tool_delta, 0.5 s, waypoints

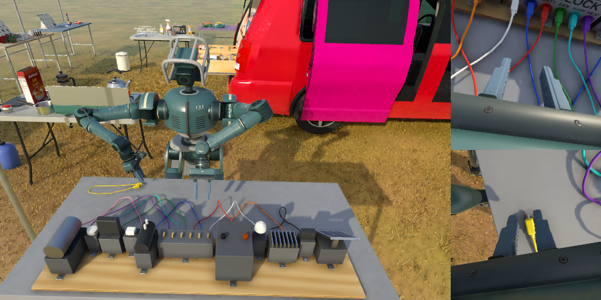R -403 845 1098, 34 94 1, 0 1 -100, 22. L -83 777 884, 0 77 -64, -100 0 1, 42. Base. Camera 894, 1 52 85, 100 -2 0

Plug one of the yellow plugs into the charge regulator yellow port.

R492500533500475500500 L500500500 B500500500
